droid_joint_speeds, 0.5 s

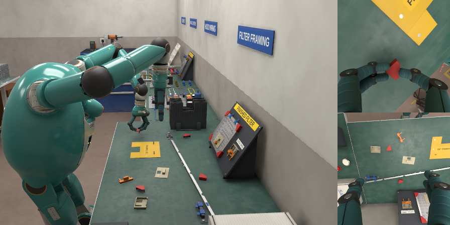R joints 104 72 -66 100 -72 103 144, 449 -236 320, 0 0 -100, 0 100 0, 126, tips 0 -75 146, 12 74 147, -12 74 147. L joints 105 82 -123 121 -83 50 -94, 338 304 38, -12 -8 -99, -81 -57 14, 17, tips 0 18 129, 12 -16 130, -12 -17 130. Torso joints 472. Base. Camera 410 -1377 676, 6 95 -30, 100 -6 0

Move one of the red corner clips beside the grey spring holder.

[0.00, 0.00, 0.00, 0.00, 0.00, 0.00, 0.00, 0.00, 0.000, 0.000, 0.000, 0.000, 0.000, 0.000, 0.000, 0.000, 0.000, 0.01, 0.11, -0.06, -0.07, -0.02, -0.20, 1.45, 0.98, 0.000, 0.000, 0.000, 0.000, 0.000, 0.000, 0.000, 0.000, 0.000, 0.000, 0.000, 0.000, 0.000]
